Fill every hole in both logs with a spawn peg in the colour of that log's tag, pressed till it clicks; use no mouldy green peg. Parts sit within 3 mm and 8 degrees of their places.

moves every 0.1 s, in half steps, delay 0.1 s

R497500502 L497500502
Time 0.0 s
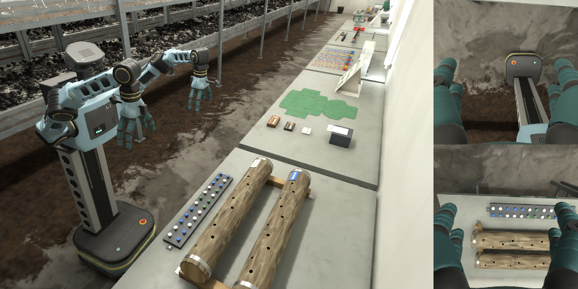C533 R436631455500600500542500591111t519434631i519566631m481566631r481434631e370612471 L484646555500600500458500409112t519566631i519434631m481434631r481566631e432614606

R497498502 L497496502
R497490502e506494501 L497490502e501494494
R497480502e506482501 L498478501e501482494
R496468500e503468501 L498466501e502468496
R496456500e504458500 L496456500e502458496
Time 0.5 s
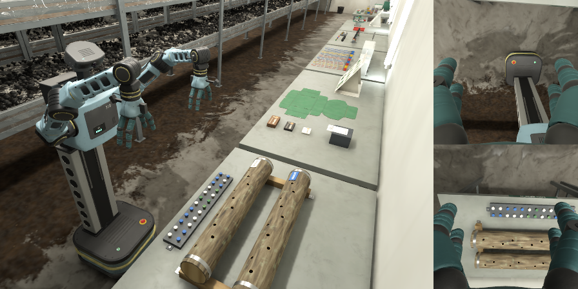C533 R436629455500600500542500591111t519434631i519566631m481566631r481434631e370611471 L485644555500600500458500409112t519566631i519434631m481434631r481566631e432612606

R496446500e508452505 L496446500e501452494
R497436502e516450514 L497436502e501448490
R497436502e514450515 L498436501e501448490
R497438502e514448515 L498438501e501448490
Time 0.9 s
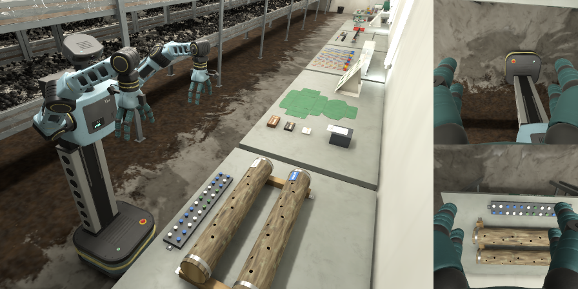C533 R435621455500600500542500591111t519434631i519566631m481566631r481434631e370603471 L484636555500600500458500409112t519566631i519434631m481434631r481566631e432604605

R497442502e508448509 L497442499e502450492
R497444502e509448506 L496444500e503450493
R496448500e503450498 L497446502e502450496
R496448500e506450501 L497446502e502450496
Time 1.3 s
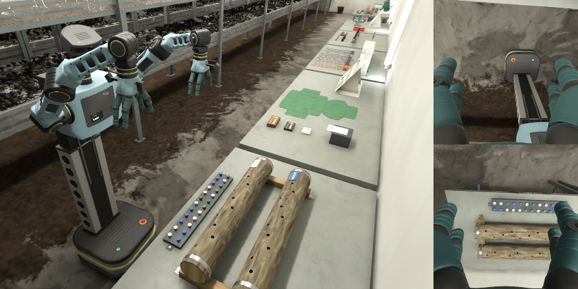C533 R436611455500600500542500591111t519434631i519566631m481566631r481434631e371594473 L484626555500600500458500409112t519566631i519434631m481434631r481566631e431595605

R496450500e503452498 L498448501e502450496
R497446502e507450503 L498446501e501450494
R497448502e506452499 L498448501e502448496
R497446502e507450503 L497444502e501448494
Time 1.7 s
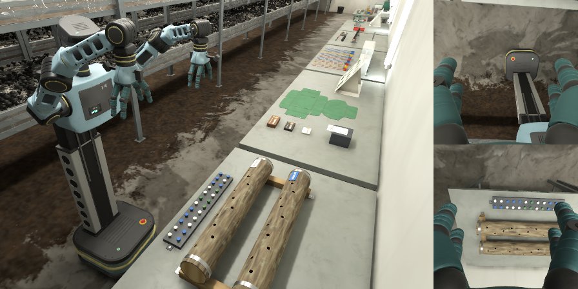C533 R436602455500600500542500591111t519434631i519566631m481566631r481434631e371585473 L485617555500600500458500409112t519566631i519434631m481434631r481566631e432586605

R497448502e504452500 L496446500e502448496
R497446502e506450501 L496446500e502448496
R496446500e506450501 L496446500e502448496
R496446500e506450501 L497446502e501448494
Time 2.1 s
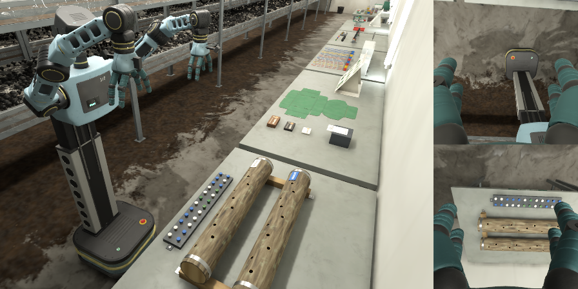C533 R436593455500600500542500591111t519434631i519566631m481566631r481434631e371576473 L484608555500600500458500409112t519566631i519434631m481434631r481566631e431577605

R497446502e506450501 L497446502e501450494
R497444502e507450503 L497444502e503450493
R497444502e506448501 L497444502e503448493
R497444502e506448501 L497444502e503448493
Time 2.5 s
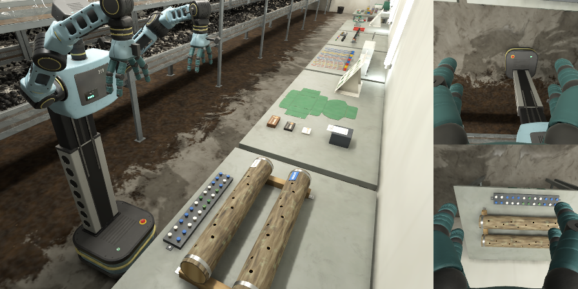C533 R436584455500600500542500591111t519434631i519566631m481566631r481434631e371567473 L484599555500600500458500409112t519566631i519434631m481434631r481566631e431568605

R496446500e503450498 L497446502e502448496
R494448501e503450498 L496446500e501448494
R494450501e503452493 L497448499e502450496
R495458503e496450486 L497456499e504450500
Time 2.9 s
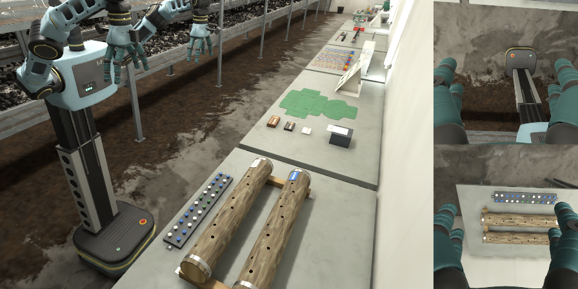C533 R436574455500600500542500591111t519434631i519566631m481566631r481434631e371557473 L484590555500600500458500409112t519566631i519434631m481434631r481566631e432559605

R497468502e497460488 L497466502e504460500
R497480502e499476494 L497480502e503476501
hold
hold
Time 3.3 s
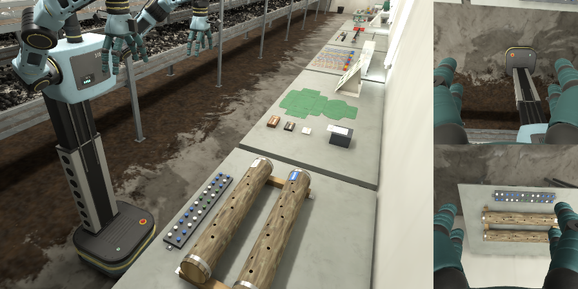C533 R436568455500600500542500591111t519434631i519566631m481566631r481434631e370550471 L484583555500600500458500409112t519566631i519434631m481434631r481566631e432551606

hold
hold
B503500500
B508499499
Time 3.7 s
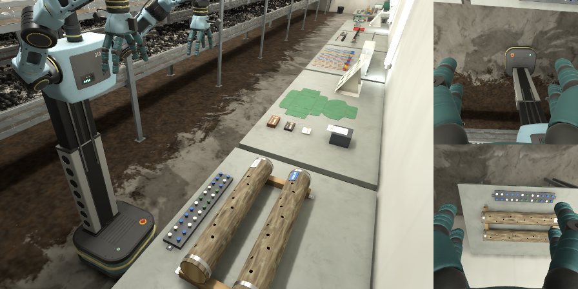C533 R436568455500600500542500591111t519434631i519566631m481566631r481434631e370549471 L485583555500600500458500409112t519566631i519434631m481434631r481566631e432551606

B514497499
B519496499
B524496499
B530495498
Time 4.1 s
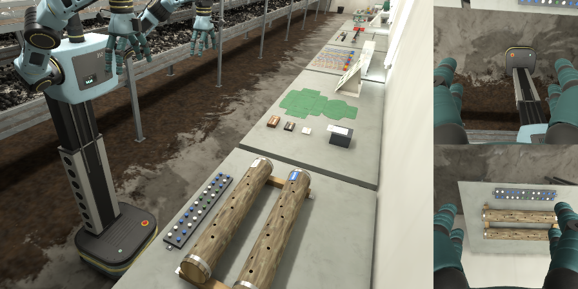C533 R440568451500600500543500590111t519434631i519566631m481566631r481434631e374550468 L489583551500600500457500410112t519566631i519434631m481434631r481566631e436551602

B535494497
B539493497
B542493497
B545493497
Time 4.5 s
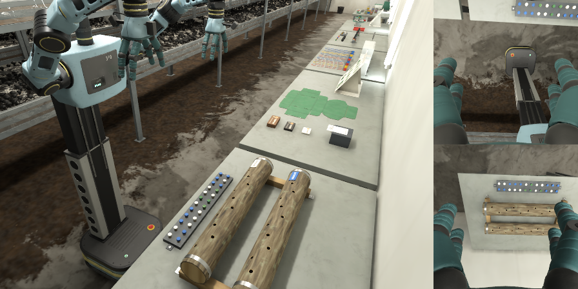C533 R452568442500600500543500590111t519434631i519566631m481566631r481434631e385549459 L502583541500600500457500410112t519566631i519434631m481434631r481566631e448551594

B548492497
B551491497
B553491497
B554491496
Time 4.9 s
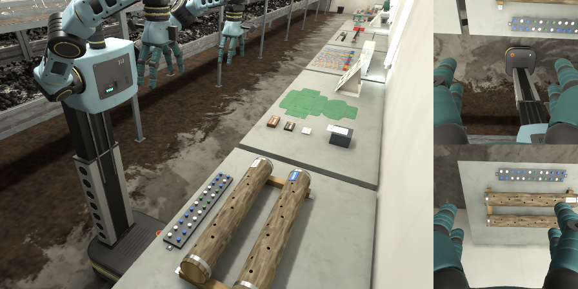C533 R468568429500600500544500590111t519434631i519566631m481566631r481434631e401549447 L519583528500600500456500410112t519566631i519434631m481434631r481566631e465551581

B554491496
B554491497
B553491497
B552491496
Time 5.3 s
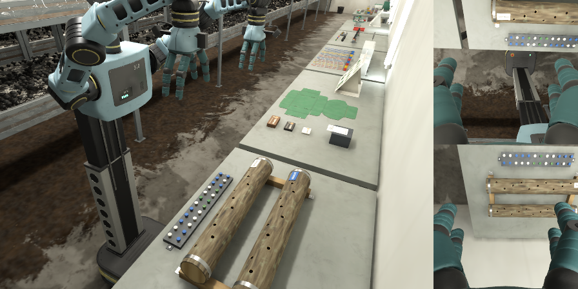C533 R486568414500600500545500589111t519434631i519566631m481566631r481434631e418549433 L538583512500600500455500411112t519566631i519434631m481434631r481566631e484551567

B550491496
B547492497
B544492497
B541493497
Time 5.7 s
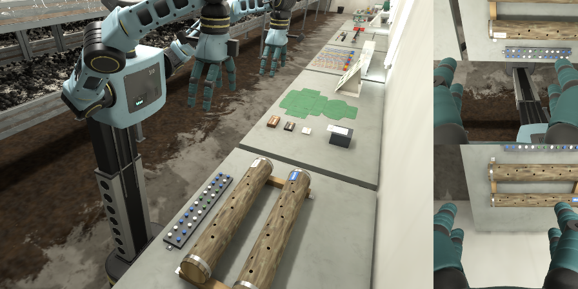C533 R502568400500600500546500589111t519434631i519566631m481566631r481434631e434549420 L555583498500600500454500411112t519566631i519434631m481434631r481566631e502551553

B537494498
B532495498
B527495498
B522496499
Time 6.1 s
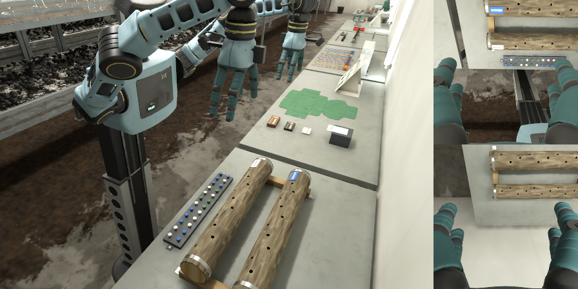C533 R514568391500600500547500588111t519434631i519566631m481566631r481434631e446549410 L567583488500600500453500412112t519566631i519434631m481434631r481566631e515551543

B517497499
B512498499
R493500504
hold
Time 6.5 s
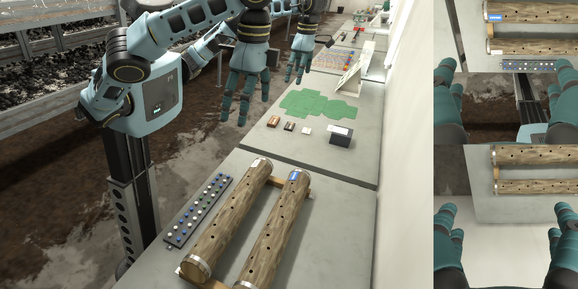C533 R518568386500600500547500588111t519434631i519566631m481566631r481434631e452549406 L572583483500600500453500412112t519566631i519434631m481434631r481566631e521551538

hold
hold
hold
hold
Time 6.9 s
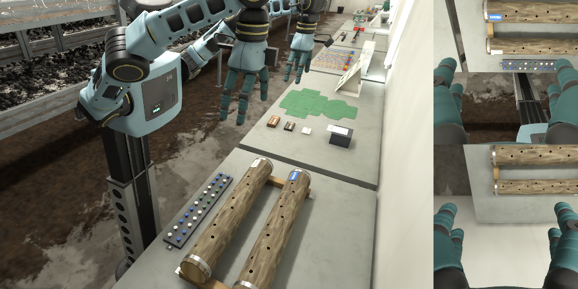C533 R517568387500600500547500588111t519434631i519566631m481566631r481434631e452549405 L571583484500600500453500412112t519566631i519434631m481434631r481566631e521551538

hold
hold
hold
hold
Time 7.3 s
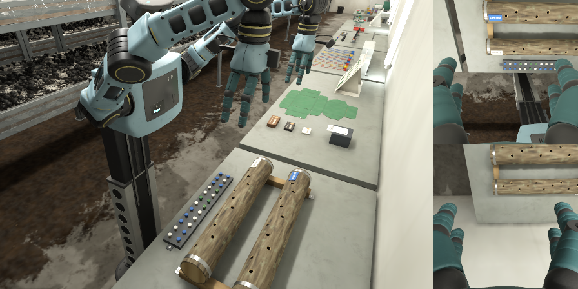C533 R518568386500600500547500588111t519434631i519566631m481566631r481434631e453549406 L572583483499600500453500412112t519566631i519434631m481434631r481566631e522551537

R498510504505496497500t500508500i500492500m500492500r500508500 L497512499495498503500t500492500i500508500m500508500r500492500
R507526503509490492500t500512500i500488500m500488500r500512500 L502532492486494508500t500488500i500512500m500512500r500488500
R518556506521478485500t500511500i500489500m500489500r500511500 L511566479471486518500t500489500i500512500m500512500r500488500
R527580509530470477500t500511499i500490499m500490499r500510499 L515594472459478525500t500489500i500511500m500511500r500489500
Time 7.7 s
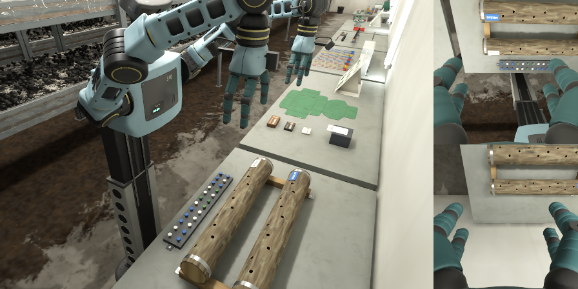C533 R519570387502600503544496590097t519444631i519557632m481557632r481443632e452549404 L572586483497600496455495411098t519556631i519443631m481443631r481557631e522552538

R528596515535464469500t500511500i500489500m500489500r500511500 L518614468450472529500t500489500i500511500m500511500r500489500e551574563
R527604521537462465500t500511500i500489500m500489500r500511500 L515622467446470531500t500489500i500511500m500511500r500489500e548582569
R522608524537464461500t500512500i500488500m500488500r500512500 L511622468445468532500t500489500i500511500m500511500r500489500
R518610529537466458500t500512500i500489500m500489500r500511500 L505620471445466532500t500489500i500511500m500511500r500489500
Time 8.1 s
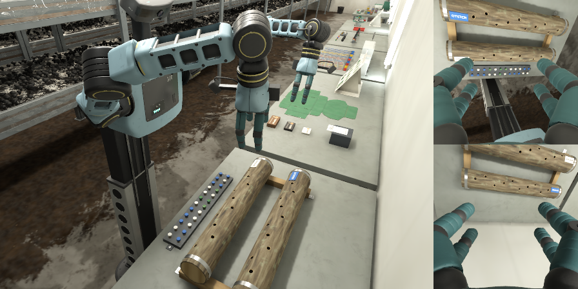C533 R525587389516596524522473594071t519457631i519545631m481545631r481455631e444555392 L575605476483593468472464411072t519543631i519455631m481455631r481545631e530562548

R513612532536468456500t500512500i500489500m500489500r500511500 L502620473446464531500t500489500i500511500m500511500r500489500
R508616535537468453500t500512500i500489500m500489500r500511500 L499618472447462528500t500488500i500511500m500511500r500489500
R502618541536472452500t500512500i500488500m500488500r500512500 L496618474449460527500t500488500i500512500m500512500r500488500
R498624546534474448500t500505500i500488500m500488500r500512500e450592449 L492616476450458529500t500492500i500512500m500512500r500488500e501586556
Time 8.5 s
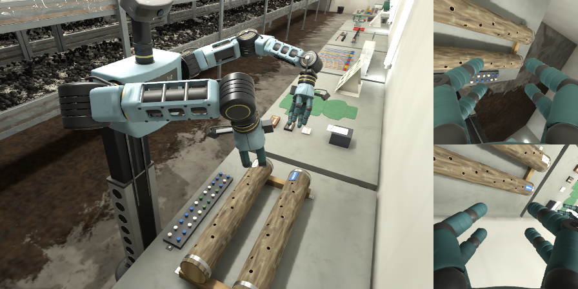C533 R528606395531582547495452587043t519473631i519532631m481532631r481468631e436567380 L576625470477575438498436423045t519529632i519468632m481468632r481532632e534576559

R490626553531478448500t500505500i500494500m500494500r500506500 L487612482451454528500t500494499i500506499m500506499r500494499
R483628560530482446500i500494500m500494500r500506500 L482610486454452528500i500506499m500506499r500494499
R474628568527488445500t500509498i500489497m500489497r500511497 L475606490459448528500t500492498i500511497m500511497r500489497
R467628572523492446500t500502499i500498499m500498499r500502499 L470602493463446528500t500499500i500503500m500503500r500497500
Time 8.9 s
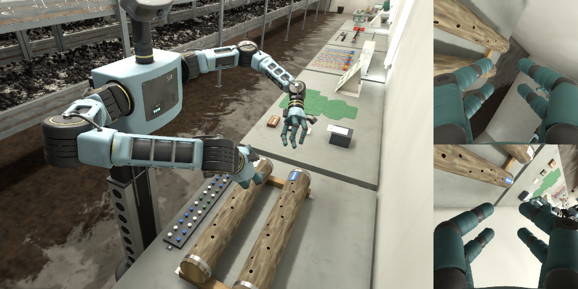C533 R527626405545561565468442575027t519479631i519522631m481522631r481478631e427583372 L574643466486552416527420446027t519521631i519478631m481478631r481523631e534590568

R461624578518496449500t500499500i500499500m500499500r500501500 L464596499470444528500t500491498i500514496m500514496r500486496
R455620582513500452500i500502501m500502501r500498501 L458592505475442532500t500502501i500498501m500498501r500502501
R449614588509504457500i500501501r500499501 L450584514483442534500t500503501
R444608591505508462500 L444578523490442537500
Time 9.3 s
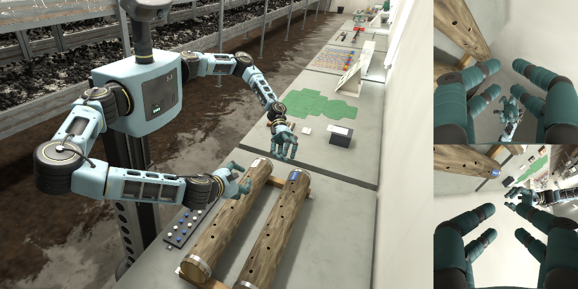C533 R522646418558538572450447568023t519480631i519520631m481520631r481480631e418599369 L569658465507535407554420474016t519517630i519485630m481485630r481515630e530605576

R440604596498510466500 L436566533501444539500
R435598597492512472500 L429554542507444542500
R435594599486514478500 L418540553515448543500e442534550
R430590600480516487500 L409532566520452544500
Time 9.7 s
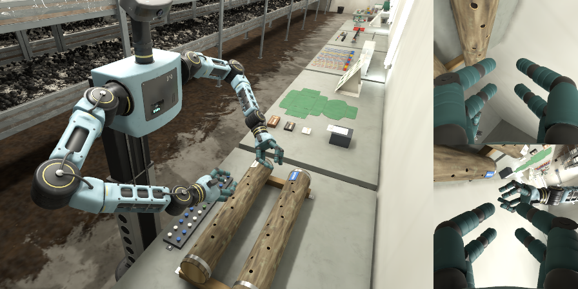C533 R513663434568527568445458572024t519480631i519520631m481520631r481480631e412613371 L559669470529540413576435496023t519520631i519480631m481480631r481520631e522617584

R426588600470518497500 L399530577523458549500
R420588594461520510500 L392534584525464552500
R419586578456522520500e452570548 L388544588524472554500
R423588562452522530500e469562545 L387556591522478555500
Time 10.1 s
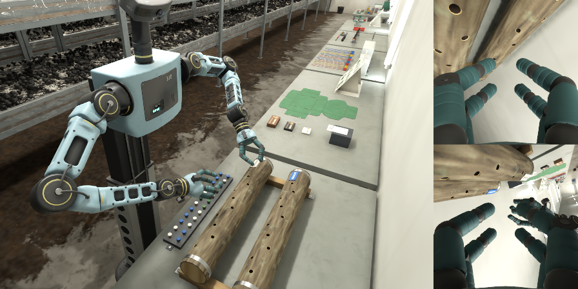C533 R501678450575537555452472583024t519480631i519520631m481520631r481480631e403627378 L542675483535560428591459509023t519520631i519480631m481480631r481520631e514616593

R429590544453518538500e493554537 L394572591521480553500
R437594532455514545500 L405588590522480550500
R442604524453510553500 L425622589525476548500
R446610519451508558500 L446646580526474542500
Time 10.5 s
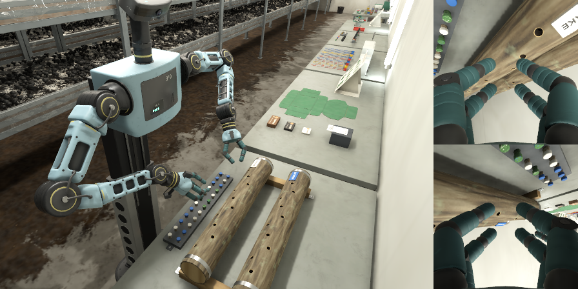C533 R490694457569564534466487593024t519480631i519520631m481520631r481480631e400637385 L525687499523576440597485518023t519520631i519480631m481480631r481520631e509609598

R457590515461506550500 L470634561522478531500
R470560509473504536500 L488596538514484519500
R483530503485502521500 L497550518
L499520506
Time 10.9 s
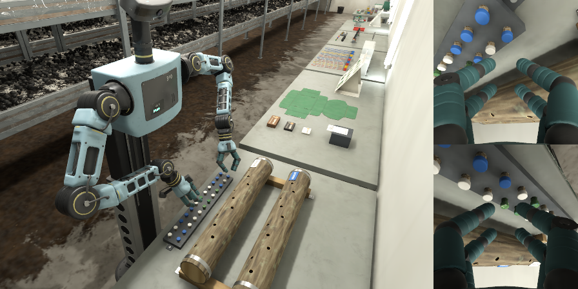C533 R483709459550585516471499596024t519480631i519520631m481520631r481480631e407647391 L521708509515586451596500528023t519520631i519480631m481480631r481520631e509615597

hold
hold
hold
hold
hold
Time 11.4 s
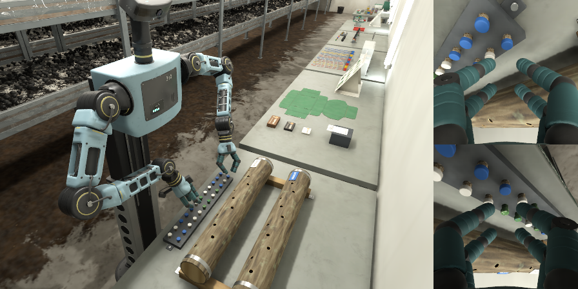C533 R482710459548587514471500596024t519480631i519520631m481520631r481480631e409648392 L521710509515586452596500529023t519520631i519480631m481480631r481520631e509616597

hold
R496498500 L496498500
hold
hold
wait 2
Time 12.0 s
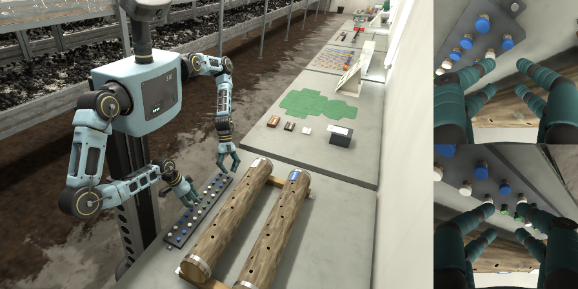C533 R482710459548587514471500596024t519480631i519520631m481520631r481480631e409648392 L520710509515586452596500529023t519520631i519480631m481480631r481520631e509616597

R502516499 L502514499
R504530500501498497500 L504528500503500501500
R504538500 L503536498
R500534500 L500534500
R497530499 L497528499
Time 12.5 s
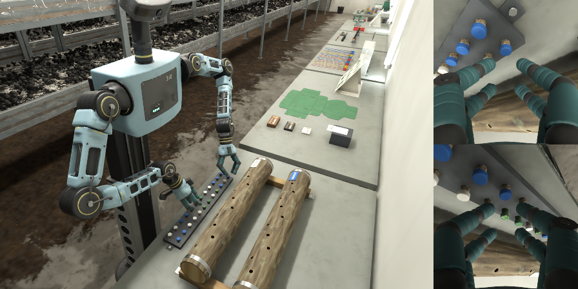C533 R483714459548586515470500596024t519480631i519520631m481520631r481480631e409649393 L521713509515587453596500529023t519520631i519480631m481480631r481520631e509619595

R497524499 L496524500
R497516499 L497516499
hold
hold
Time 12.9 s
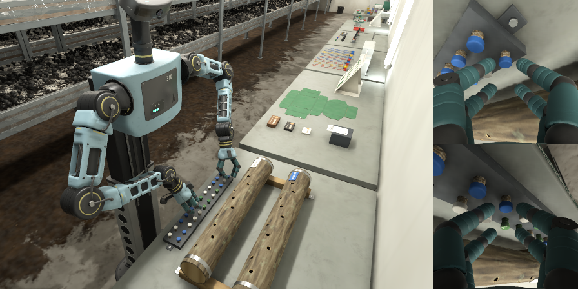C533 R483718459548586515470500595024t519480631i519520631m481520631r481480631e409650394 L521718509514587453596500529023t519520631i519480631m481480631r481520631e509622594

hold
Rt500504500i500494500m500495500r500506500 Lt500495500i500504500m500504500r500496500
hold
Rt500505500i500494500m500495500r500506500 Lt500495500i500504500m500504500r500496500
Rt500505500i500494500m500495500r500506500 Lt500495500i500504500m500504500r500496500
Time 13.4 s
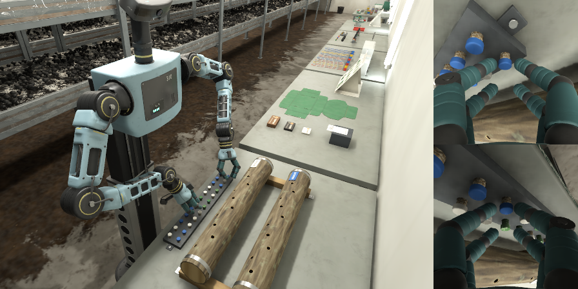C533 R483718459548586515470500595017t519483631i519516631m481517631r481484631e409650394 L521718509514587453596500529017t519516631i519483631m481483631r481517631e509622594

Rt500505500i500494500m500495500r500506500 Lt500495500i500504500m500504500r500496500
Rt500499500i500499500m500495500r500506500 Lt500499500i500500501m500504500r500496500
Rm500495500r500506500 Lt500501500m500504500r500496500
Rm500495500r500506500 Li500500499m500504500r500496500
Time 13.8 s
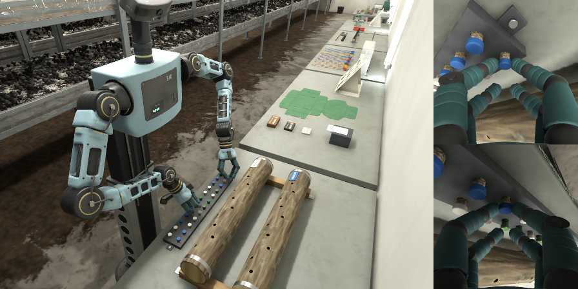C533 R483718459548586515470500595012t519485631i519514632m481511631r481490631e409650394 L521718509514587453596500529013t519513631i519484632m481487631r481513631e509622594

Ri500499499m500495500 Lm500504500r500496500
Rt500502499i500495498m500498499r500502498 Lm500504500r500496500
Rt500505498i500490496m500494496r500507496 Lm500504500r500496500
Rt500509497i500485494m500489494r500512493 Lt500499499
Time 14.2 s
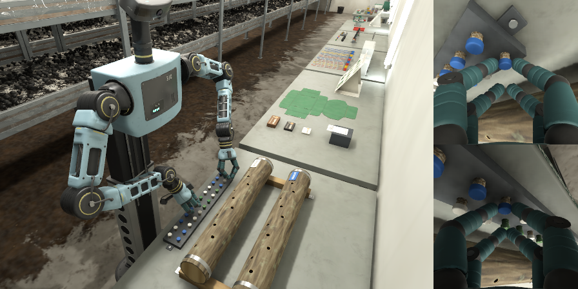C533 R483718459548586515470500595013t519484631i519514632m481508632r481494632e409650394 L521718509514587453596500529014t519514631i519484631m481492631r481508631e509622594

Rt500509497i500485494m500487494r500513493 Lt500495498i500506498m500505498r500495498
R497500499 Lt500492497i500511496m500509495r500491495
L498498501t500490496i500515494m500513493r500487493
R497494499 L498492501t500491497i500514495m500512494r500488494
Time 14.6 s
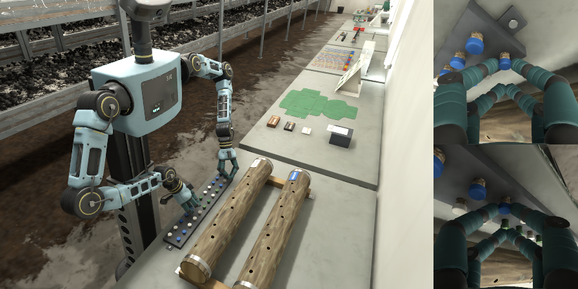C533 R483718459548586515470500595010t519486630i519512631m481507630r481495630e409650394 L521718509514587453596500529011t519512630i519485630m481494631r481506631e509622594

R497484499 L498484501
R497462499 L497462499t500492497
R502440499 L501440497
R518418491493494493500 L514416489497500495500
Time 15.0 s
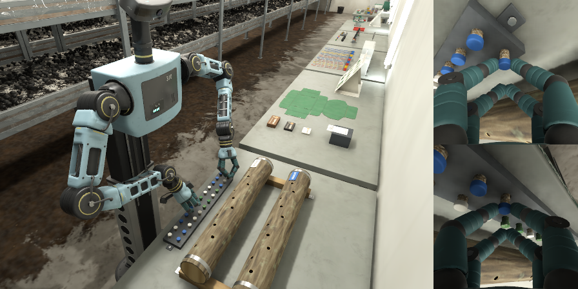C533 R483716459548586515470500595010t519486630i519512631m481507630r481495630e409649394 L521716509514587453596500529010t519512630i519485631m481494630r481506630e509620595

R538404481486488485500 L532402480495500492500
R554400473482484478500 L549394469494500490500
R567402468481484477500 L561396465494500490500
R577408464480482475500 L569400460493500488500
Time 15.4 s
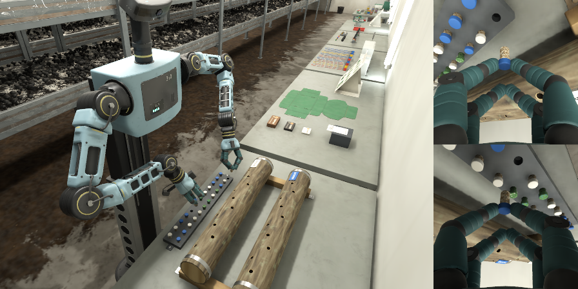C533 R488701456553584513466508594010t519485630i519512631m481507630r481495630e411646390 L526701507518586451596497529010t519512630i519485631m481494630r481506630e510612597

R583416460480482475500 L577410457493500488500
R590428456480482475500 L584422453493500488500
R595442453480484475500 L592434448493500488500
R603460450480482475500 L599452443494500487500
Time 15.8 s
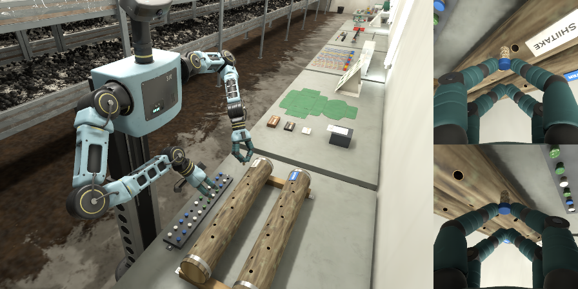C533 R502687450563577509458524588010t519485630i519512631m481507630r481495630e418642386 L539685499523582448595492530010t519512630i519485631m481494630r481506630e512609596

R607476448480482475500 L604466440492500486500
R610494446480482475500 L607486438492500486500
R609510444480484475500 L609500440492500486500
R606528446480484475500 L609516440494500487500
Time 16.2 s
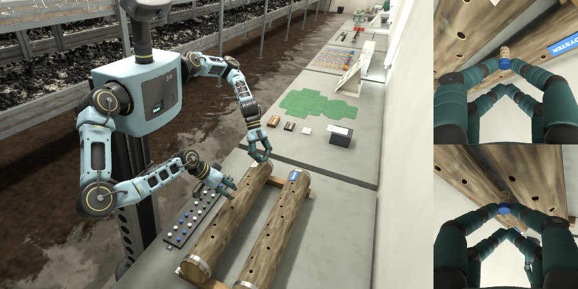C533 R521682441572569508454540579010t519485630i519512631m481507630r481495630e425639385 L556679489528578445595487530010t519512630i519485631m481494630r481506630e517615590

R601540447480482475500 L605528442494498487500
R592546450480482475500 L597536447494498487500
R580548455482484478500 L583542456494498487500e526536432
R557538467487490482500 L560534468
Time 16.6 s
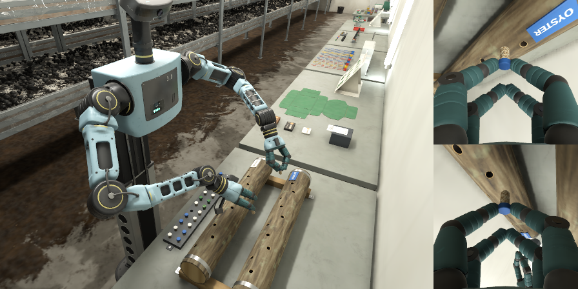C533 R539687432580559508453555569010t519485630i519512631m481507630r481495630e432639386 L575682479533574442594482530010t519512630i519485631m481494630r481506630e523624578

R536526478491494489500 L538524481497500492500
L518512491
R502506496
hold
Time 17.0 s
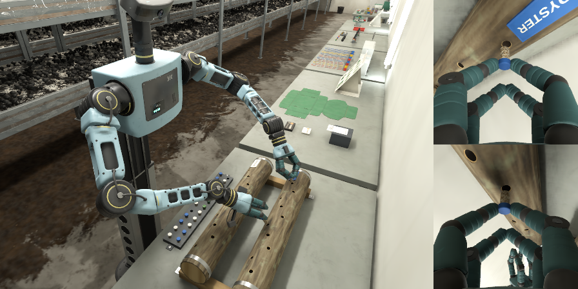C533 R547692427584553509454563563010t519486630i519512631m481507630r481495630e435641389 L583687475536572440593479531010t519512630i519485631m481494630r481506630e526627571

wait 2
L497500499
hold
L496500500
L496500500
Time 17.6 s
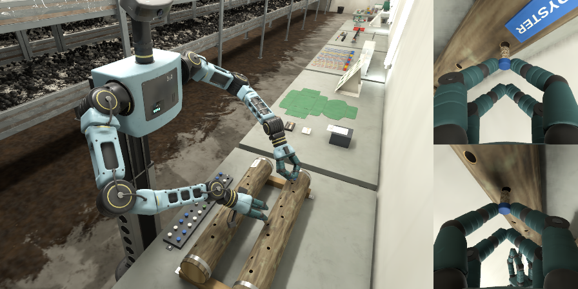C533 R548692427584553508454563563010t519486630i519512631m481507630r481495630e435641389 L584687475537572440593478531010t519512630i519485631m481494630r481506630e526627571

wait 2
R501502502 L500502500
R504506502 L502506499
R506508501 L502508499
R506510499 L502510499
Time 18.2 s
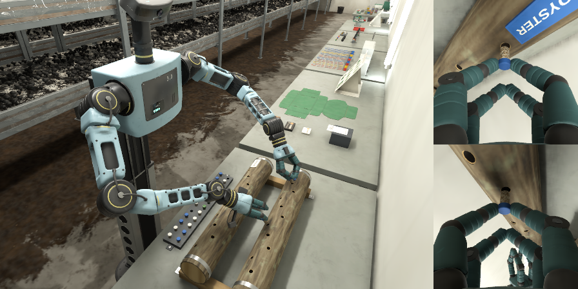C533 R548693427584553508454563563010t519486630i519512631m481507630r481495630e436641390 L584688475537572441593478531010t519512630i519485631m481494630r481506630e526627571

hold
L499504498
hold
hold
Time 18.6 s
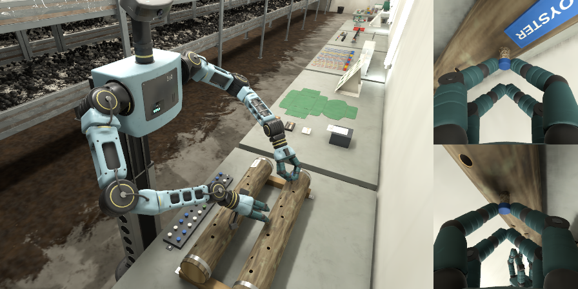C533 R549694427584553508454563563010t519485630i519512631m481507630r481495630e437642391 L585690474537571440593478531010t519512630i519485631m481494630r481506630e526628570

hold
hold
hold
hold
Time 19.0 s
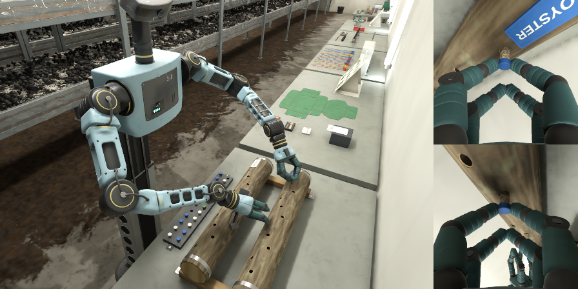C533 R549694427584553508454563563010t519485630i519512631m481507630r481495630e437642391 L585690474537572440593478531010t519512630i519485631m481494630r481506630e526628570

L497496502
hold
hold
L497498499
hold
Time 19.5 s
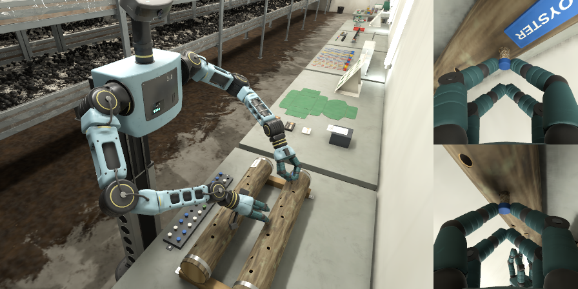C533 R549694427584553508454563563010t519485630i519512631m481507630r481495630e437642391 L585689475537572441593478531010t519512630i519485631m481494630r481506630e526628570

hold
R501502497t500510496i500483492m500485492r500515492 L499504498t500491496i500517492m500514492r500486492
R503506498t500511496i500482492r500516492 L499508498t500490496i500518492m500515492r500485492
R507510496 L501514497
